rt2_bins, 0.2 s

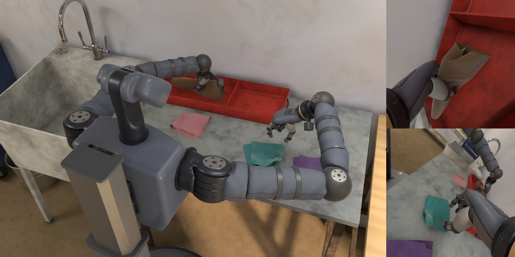R 486 -279 117, -1 10 -99, -10 99 10, 26, tips 15 18 125, 15 75 126, 7 43 74, -10 40 66, -21 39 59. L 724 174 30, -13 45 -88, -98 9 19, 14, tips 17 -32 124, 21 -60 125, 4 -62 125, -13 -58 122, -27 -68 109. Base. Camera -539 -555 1141, 62 39 -68, 48 -88 -6

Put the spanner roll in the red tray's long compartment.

0 128 128 128 128 128 128 186 128 128 128 128 128 128 128 128 128 128 128 128 128 128 128 130 128 128 128 128 128 255 128 128 128 128 128 128 128 127 127 128 127 128 128 128 128 128 128 128
